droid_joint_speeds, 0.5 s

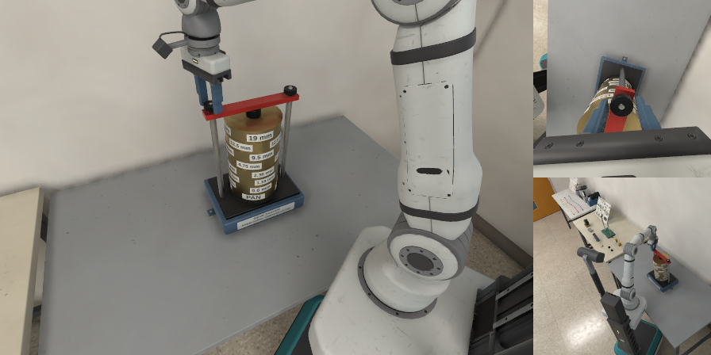R joints 2 18 89 0 73 -83, 584 -15 1150, 0 0 -100, 99 -16 0, 43. Torso joints 508. Base. Camera 150 394 1489, 39 -59 -70, -82 -57 3

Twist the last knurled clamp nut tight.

[0.00, 0.00, -0.01, -0.01, 0.01, -1.30, 0.84, 0.000, 0.000, 0.000, 0.000]
